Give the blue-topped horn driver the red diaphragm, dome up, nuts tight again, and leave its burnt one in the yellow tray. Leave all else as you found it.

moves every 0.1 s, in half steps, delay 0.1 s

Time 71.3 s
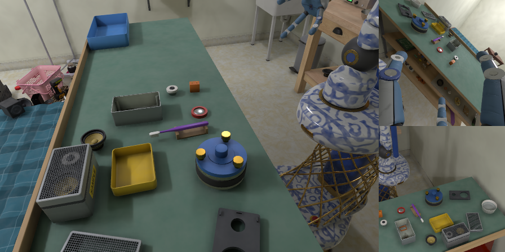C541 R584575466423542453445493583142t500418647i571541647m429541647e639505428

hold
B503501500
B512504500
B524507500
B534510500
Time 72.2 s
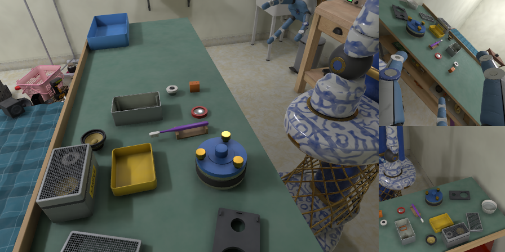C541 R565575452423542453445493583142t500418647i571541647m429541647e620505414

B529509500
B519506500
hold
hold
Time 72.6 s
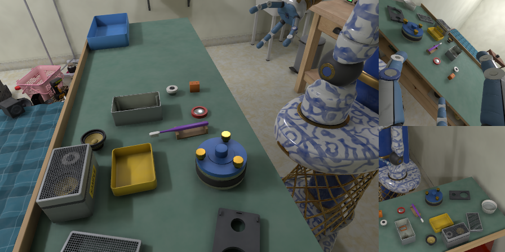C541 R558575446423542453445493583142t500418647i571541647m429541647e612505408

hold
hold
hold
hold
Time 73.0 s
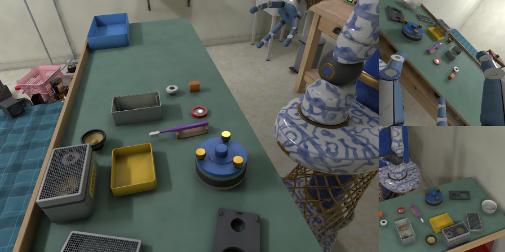C541 R558575447423542453445493583142t500418647i571541647m429541647e612505408

R496500501
R471500504495504495500t500506500i495497500m505497500
R443502507489508489500t500512500i490494500m510494500
R420504508486512484500t500511500i490494500m510494500
R408504508482516482500t500509499i491495499m509495499
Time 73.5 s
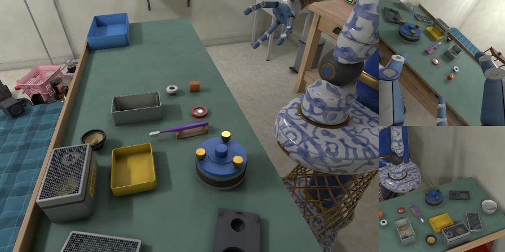C541 R550575448423544453448500585130t500427647i563536647m437537647e611505410

R402504506482516482500t500506500i491495500m509495500
R401506499482516480500t500505500i490495500m510495500
R402506493485518478500t500506500i490494500m510494500
R403506485485520476500t500507500i490494500m510494500
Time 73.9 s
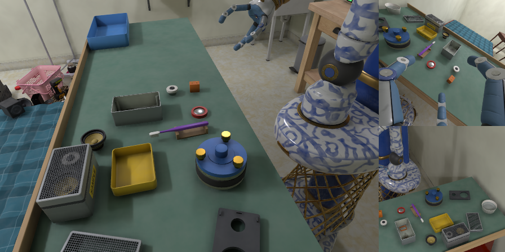C541 R530577448426550455459519589108t500435647i552530647m448530647e607505414

R404506476487522476500t500508500i490494500m510494500
R408508466487522474500t500508500i490494500m510494500
R413510453490522470500t500508500i490494500m510494500
R421512441490524468500t500508500i490494500m510494500
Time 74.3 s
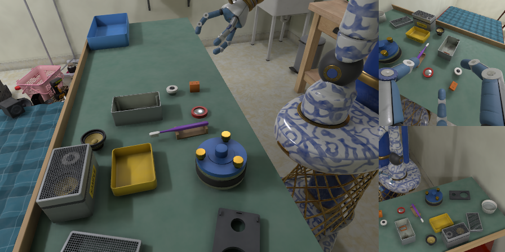C541 R510579443431561460478534591083t500445647i541523647m459523647e603505416

R430512431492526467500t500508500i489494500m511494500
R439514424492526465500t500510500i489494500m511494500
R455516413495526463500t500512500i489494500m511494500
R468518407497528463500t500512500i495497500m505497500
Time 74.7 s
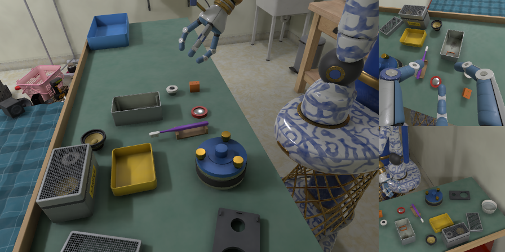C541 R497583428443576468505542591057t500456647i528517647m472517647e599505416

R484518403501528464500t500512500i495497500m505497500
R500518403500528466500t500513500
R516520407502526466500t500505498i492495497m508495497
R530520409504526466500t500519492i475485486m525485486
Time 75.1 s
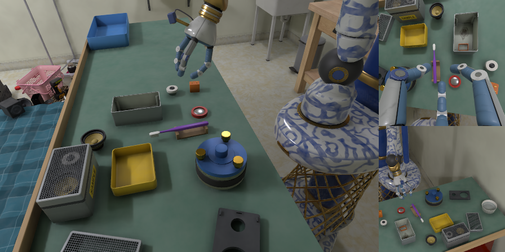C541 R495588408459589479533536587038t500471647i522513647m478513647e596505415

R538520412504526466500t500503500i501500500m499500500
R545520415506524469500t500511497i489494495m511494495
R549520420508524469500t500494504i513508506m487508506
R552518422508524471500
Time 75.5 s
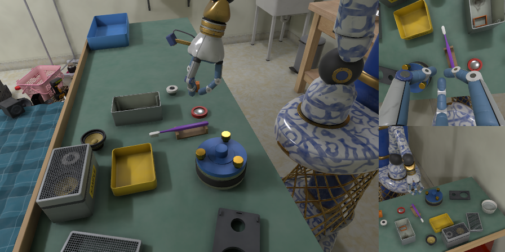C541 R504592390478597489555521581014t500481644i511506642m489506642e592506414

R552518426508522473500e464506501
R549518432507520475500i505503502m495503502
R539514449507516481500
R529510461506510487500
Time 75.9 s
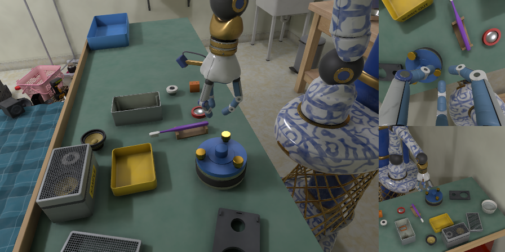C541 R515596376496600498570504572033t500475646i521512646m479512646e585507413

R514504482
R503500494501502496500
R500500500
hold
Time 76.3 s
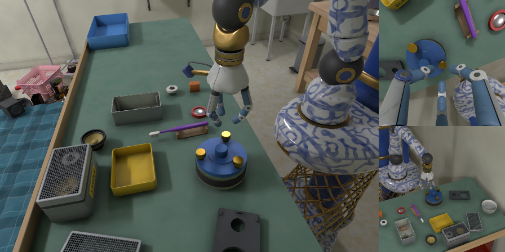C541 R518597372500600500572500569034t500475647i521512647m479512647e582508413

hold
hold
hold
R506510501
R512524504
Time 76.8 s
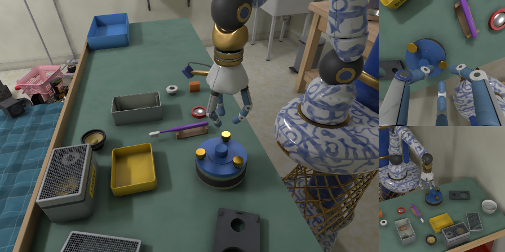C541 R518597372500600500572500569034t500475647i521512647m479512647e583508413

R510532503
R502536500
R500538500
R500538500
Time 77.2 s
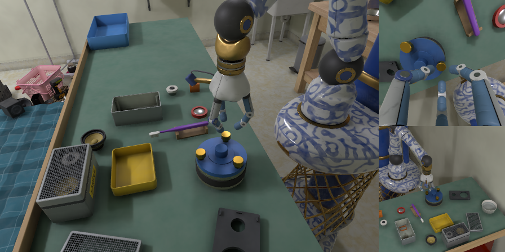C541 R520604372500600500572500569034t500475647i521512647m479512647e580508413

R500534500
R500528500
R502516500
hold
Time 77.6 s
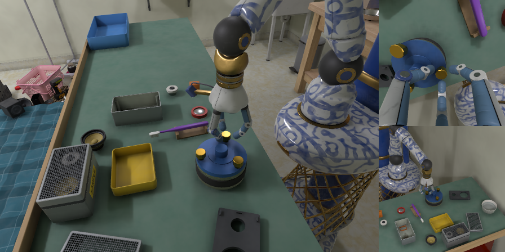C541 R520611372501600500572499569034t500475647i521512647m479512647e577509413

hold
hold
Rt500503500i498499500m502499500
R498500500500498500500t500505500i496497500m504498500
Rt500505500m504497500
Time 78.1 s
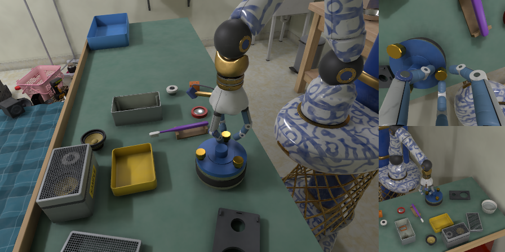C541 R520611372500600500572500570030t500477647i520512647m480512647e577509413

R500500500500496500500t500505500i496497500m504497500
R500498500500494500500t500501500i496498500m504497500
R500498500500486500500t500499500i495498500m504498500
R500500500500450502500i498499500m502499500
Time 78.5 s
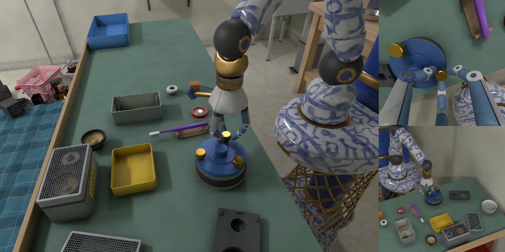C541 R520611372501600500568500574023t500479647i516509647m484509647e577509413

R500500500500408502500t500507498i494496497m506497497e496502514
R500498500498388502500t500512495i488493493m512493493
R500498500498384502500t500515494i484490490m517491490
R500498500500384502500e490504519
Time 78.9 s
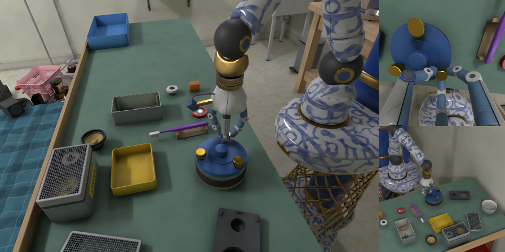C541 R519612372500600500499500600019t500481646i514510646m485508646e576510416

R502498500500384502500
R502496500500384502500i485489490
R502496500500382502500m515492491e485508524
R502496500500382500500
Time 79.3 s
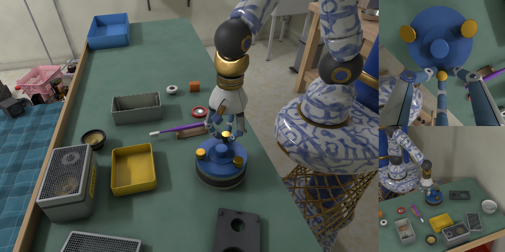C541 R519612372500600500423500564019t500482646i515510647m486509646e573511420

R502496500500384500500
R502496500500384502500e478514533
R502496500498384502500
R502496502498384502500
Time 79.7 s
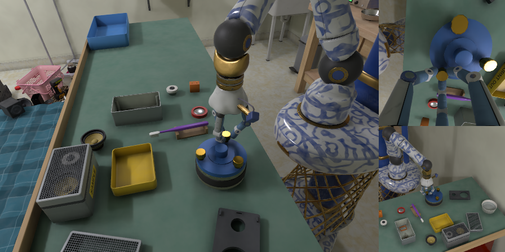C541 R519612372500600500402500483019t500483646i515511647m486509646e568514427

R502496500500384502500e468526542
R502496500500384502500
R502496502500384502500
R504496502500384502500e460540545
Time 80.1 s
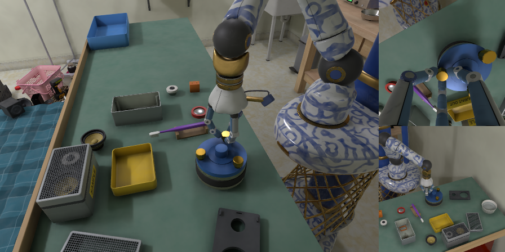C541 R519612372500600500449500414019t500483646i514511646m485509646e562520436

R504496502500384500500
R504496502500384500500
R504496502500384502500e461550535
R504496502500384502500
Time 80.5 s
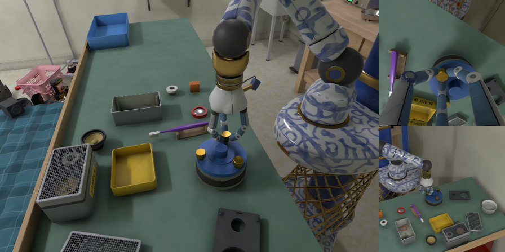C541 R519612372500600500532500405019t500483646i514511646m484509646e552530445

R504496502500384502500t500511495m517491491
R504496502500384502500
R503496504500384500500e465556522
R503498504500384500500t500511494i487488491m519492490
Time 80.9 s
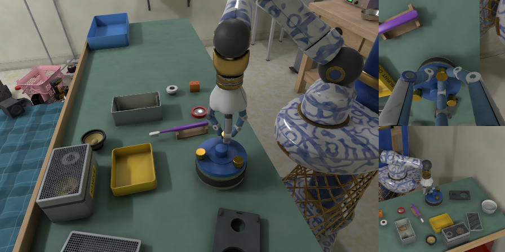C541 R519611372500600500593500463019t500483646i513511646m484508647e545541449

R504498502500392500500
R504496502500432500500
R503498504500474500500
Rt500513494i487490492m518494490
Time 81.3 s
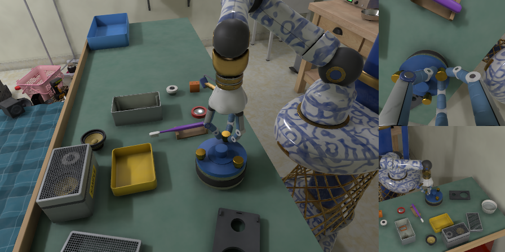C541 R519611372500600499599500514019t500481646i513509646m484508646e541548451

hold
Rt500510496i490493495m514496494
R503496504t500503498i497497498m505498498
R501494504502506500500t500499500i501500500m499500500
R501492504502514498500t500499500i501501500m499501500
R502492502500528498500t500498500i502501500m500501499e504490499
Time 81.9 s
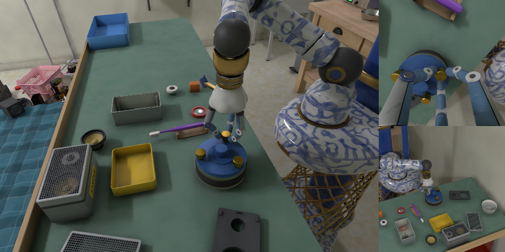C541 R519611372500600500599500512022t500480647i514509646m482509647e542547451

R502496500500562498500t500498500i503502500m500501499e513478496
R500500500500596498500t500498500m499501499
R500500498502612498500
R500498498502614498500e533450480
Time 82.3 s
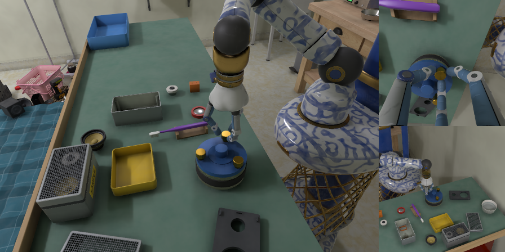C541 R520610373500600500592500460027t500477647i516511646m480511647e547539449

R500498498500614498500
R500498500500614498500i502500500m499500500
R500498500500616498500e538450473
R498500500500614498500
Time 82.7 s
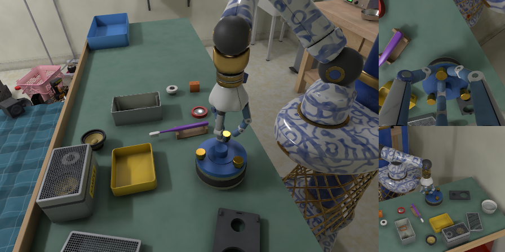C541 R520610372500600500530500405029t500477647i518511646m480511646e554528443

R498500500500614498500
R500498500502614498500i501500501m500501500e539460463
R500498500500614498500
R500500500500614498500i501500501
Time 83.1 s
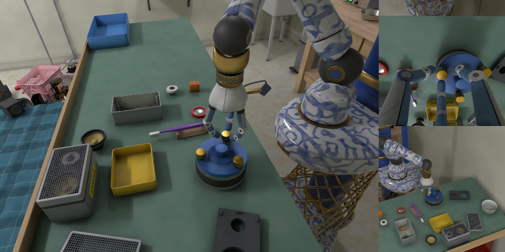C541 R520610372500600500448500415030t500477647i519511646m480511646e563519435

R500500500500614498500i501500500e534468458
R500500498500614498500
R500500500500614498500e527480461
R500498498500614498500
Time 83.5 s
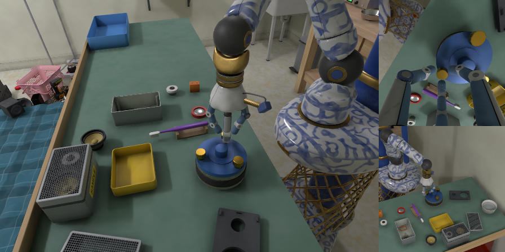C541 R519610372500600500401500483030t500477647i520511647m480511647e570513426

R500498500502614498500
R500500500502614498500e520488472
R500500500500614500500
R500500502500614500500
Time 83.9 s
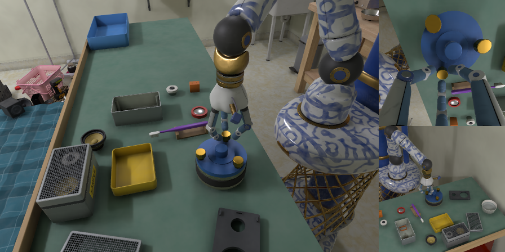C541 R520610372500600500422500563031t500477647i520511647m480511647e574511419

R500500500500614498500
R498500498500614498500e506498487
R498502500500616498500
R500504500500616498500
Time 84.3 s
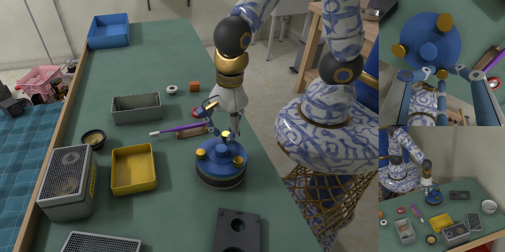C541 R519610372500600500496500600031t500477647i520511647m480512647e576510416

R502504500502614498500
R500504500502606498500
R500502500500568500500
R500500500500526500500
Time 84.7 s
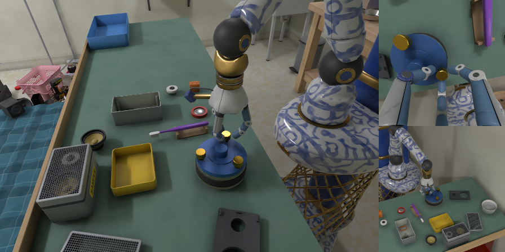C541 R519611372500600500568500573031t500477647i520511647m480512647e578509412

hold
hold
R500500500500498500500t500503500i498499500m502499500
Rt500506500i496498500m504498500
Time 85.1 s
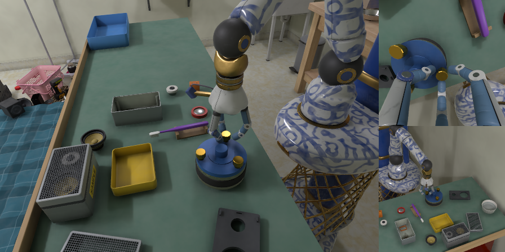C541 R519611372500600500572500570031t500477647i520511647m480512647e578509412

R500500500500496500500i496498500m504498500
Rt500506500i496498500m504498500
R500500500500496500500t500500499i496497500m504498500
R502500500500486500500t500504498i497498498m503498498
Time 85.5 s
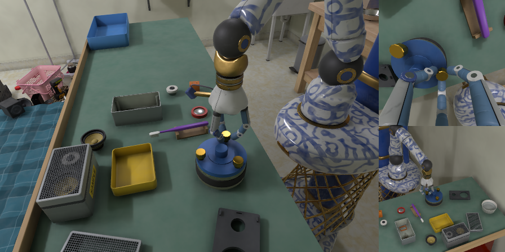C541 R519611372500600500570500571023t500482648i517510647m483510647e578509412

R502500500500448502500t500509496i491494495m509495495e494502511
R500500500500408502500t500514494i485491491m515492492
R500498502500388502500t500514494i484489491m515492492
R500498500500384502500
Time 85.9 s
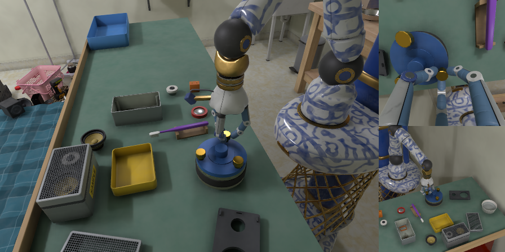C541 R519611372500600500530500595019t500483647i515510646m484508646e576510415

R500498500500384502500m515493492e488504519
R500496500500384500500
R500496502500384500500t500513494i486488491m516493492
R500496500498384502500
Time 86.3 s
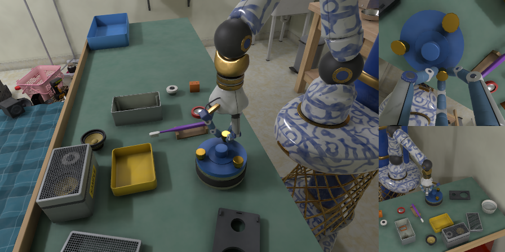C541 R519611372500600500447500585019t500483647i515510646m484508646e574511419

R500496500498384502500e484510530
R500496500500384502500
R500496500500384502500
R500496500500384502500e475518539
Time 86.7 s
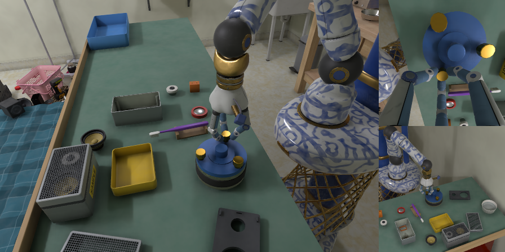C541 R519611372500600500401500515019t500483647i515510646m485508646e570513425

R500494500498384502500
R500494500498384502500
R500494500500384502500e464530544
R500494500500384502500
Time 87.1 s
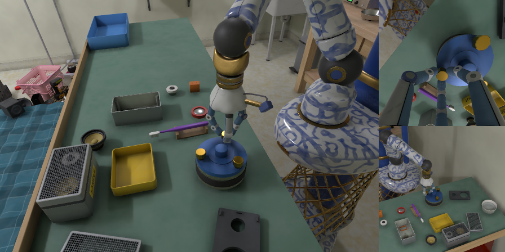C541 R519611372500600500424500435019t500483647i515510646m484508646e563519434

R500494500500384502500i486488491m516494492
R502494500500384502500e460544541
R502494500500384502500
R502494500500384500500
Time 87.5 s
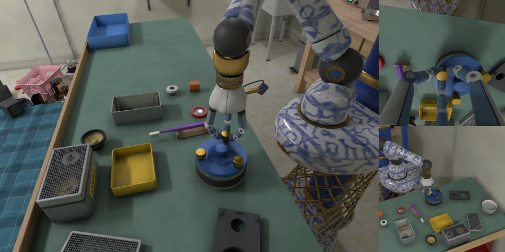C541 R519611372500600500501500400019t500483647i515509646m484509646e555528443

R504494501500384500500e462550529
R504494501500384502500
R504494501498384502500
R504494502500384502500e465552520
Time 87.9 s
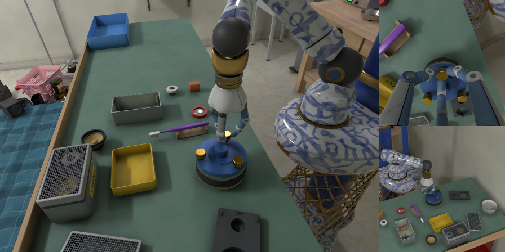C541 R519611372500600500576500436019t500483647i515509646m484509646e547538448

R504496502500384502500
R504496502500392502500
R504496502500432500500
R504496502500474500500
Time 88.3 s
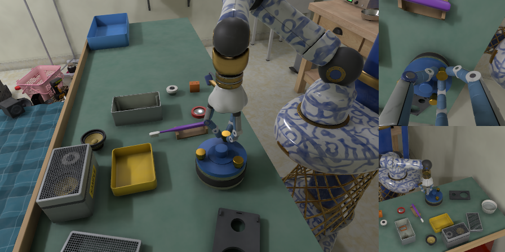C541 R519611372500600499600500509019t500483647i515509646m484508646e541548451

hold
hold
R504496502502504498500t500510495i490491494m513495494
R504498502502506498500t500504498i497497498m504498498
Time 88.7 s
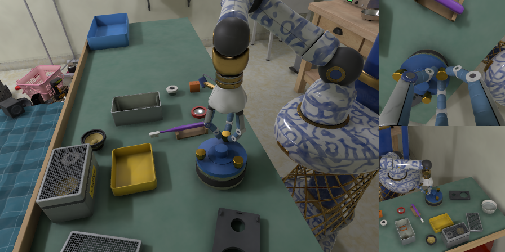C541 R519611372500600499599500515019t500483647i515508646m484508646e541548451

R504496502500514500500t500499500i500501500m499500500
R504494502500528500500t500499500i501501500m499501500e506492501
R502494502500562498500t500499500i501501500m499501500
R500498500502596498500t500499500i502502500m498501500
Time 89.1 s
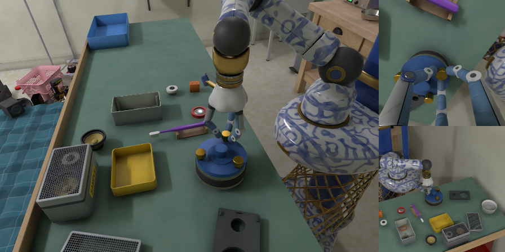C541 R519610372500600500600500499023t500480648i516509646m482510647e543545451

R502500500502612498500t500497499i504502500m497501499
R502500500500614498500i502501500e533450482
R500498500500614498500t500497500
R498498498500616498500t500499500i501501500
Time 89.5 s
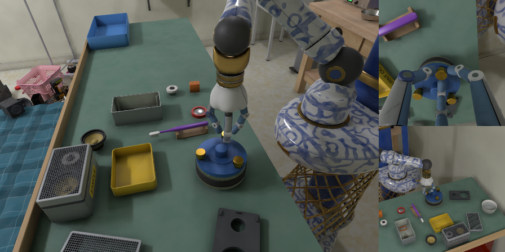C541 R519610372500600500567500426029t500477647i519511646m480511646e550534446

R500498498500614498500e536454472
R500500500500614498500m500501501
R500500500500616498500
R500498500500614498500e537460462
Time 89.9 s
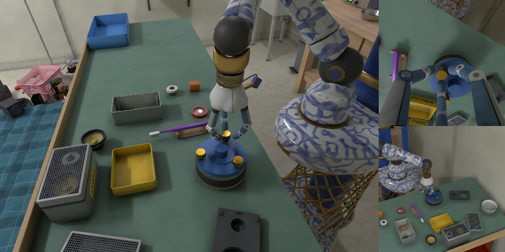C541 R519610372500600500488500401031t500477647i520511646m479512646e558523439

R500498500500614498500
R498500500500614498500
R500500498500614498500e534470458
R500498500500614498500
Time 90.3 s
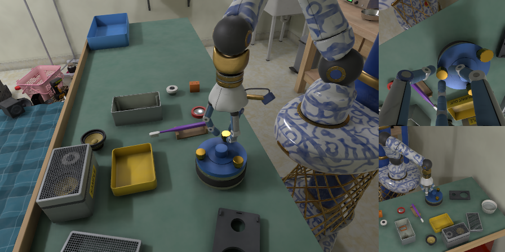C541 R519610372500600500417500444031t500477647i520512646m479512647e566516430

R500500502500614498500e529480463
R500500500500614498500
R500500500500614498500
R500498500500614498500e520488470
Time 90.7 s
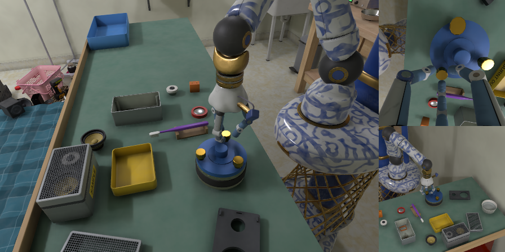C541 R519610372501600500403501525031t500477647i520512646m479512647e572512422

R500500498500614498500
R500500500502614498500
R500500500502614498500e513494479
R500500500500614500500
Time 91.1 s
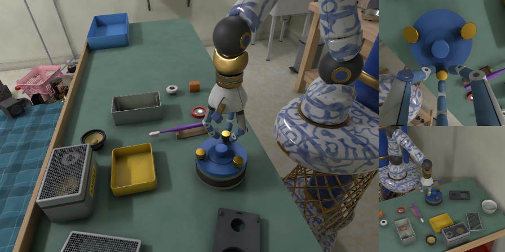C541 R519610372501600500455500590031t500477647i520512646m479512647e575510417

R500502500500614500500
R500502500500616498500
R500502500500614498500e501500490
R500504500502606498500
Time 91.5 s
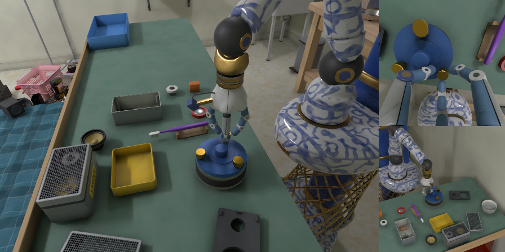C541 R519610372500600499538501592031t500477647i520512646m479512647e577510414

R500502500502568498500
R500500498
hold
R500500502500500500500
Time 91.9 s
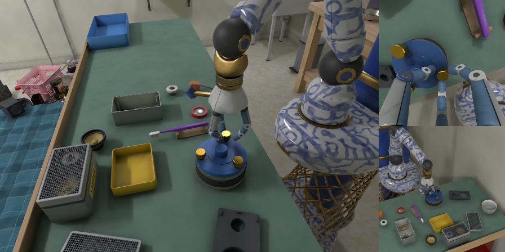C541 R519611372500600500572500570031t500477647i520512646m479512647e577510413

R500500500t500503500i498499501m503498500
Rt500505500i496498501m505497500
R500500500500498500500t500505500i496498500m505497500
R500500500500496500500t500505500i495497500m505497500
Rt500505500i499499500m505497500
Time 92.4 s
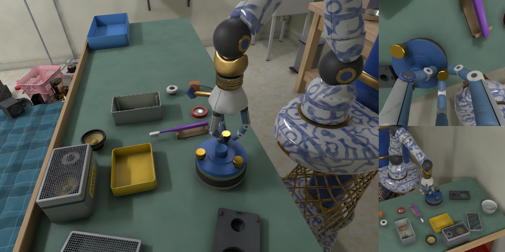C541 R519611372500600500571500570023t500482647i518510647m483510647e577510413

R500500500500496500500t500501500i498498499m502499499
R500500500500486502500t500505497i491495495m508495495
R500500500500448502500t500510495i485491492m514492492
R500498500500408502500i487492493m513493493
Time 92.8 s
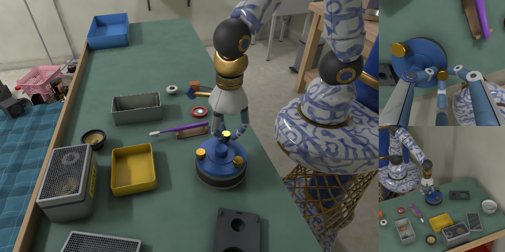C541 R519611372500600500564500577020t500483647i516510647m484508647e577510413

R500498500498388500500i487492493m514494493e492504517
R500496500498384500500t500511495i486491492m516493492
R500496500500382502500t500512494i484489491m517492491
R500496500499382504500m518491490e489504521
